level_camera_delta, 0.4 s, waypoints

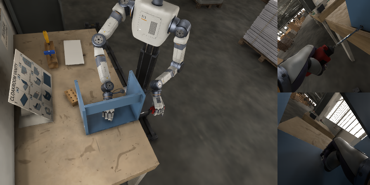R -22 1011 580, 8 88 -46, 15 -47 -87, 0, tips 21 44 80, 17 47 124, 6 43 74, -10 40 66, -22 39 60. L 300 1073 707, 1 99 -17, -33 16 93, 1, tips 14 -36 121, 20 -58 124, 5 -47 121, -13 -52 122, -28 -91 109. Base. Camera 1888, 13 76 63, 99 -16 0

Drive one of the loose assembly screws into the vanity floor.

R497525502503501500500t500500500i501492496m500500501r500500500l500500500 L491500494498501499499t504476491i500514495m500500500r500501500l501501500 B500500500
